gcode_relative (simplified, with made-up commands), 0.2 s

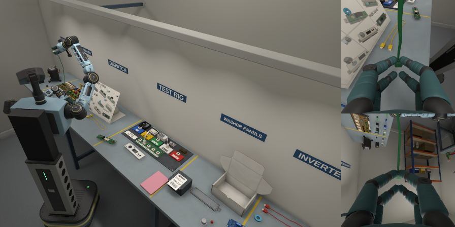R 483 48 620, 30 81 -50, -94 35 1, 0, tips 19 -8 132, 19 8 132, -19 5 131, -19 -4 131. L 477 24 98, -32 -73 -61, -92 40 1, 3, tips 19 10 131, 19 -9 131, -19 -9 131, -19 9 131. Base. Camera -1167 -881 1219, 82 0 -57, 3 -100 5

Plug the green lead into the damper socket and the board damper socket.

T2 G91 G1 X0.0 Y0.0 Z0.0 A0.0 B0.0 C0.0 S0.0
T2 M100 (thumb) 0.0 3.3 0.2
T2 M100 (index) 0.0 -3.1 -0.7
T2 M100 (middle) 0.0 2.6 0.0
T2 M100 (ring) 0.0 -2.0 0.0
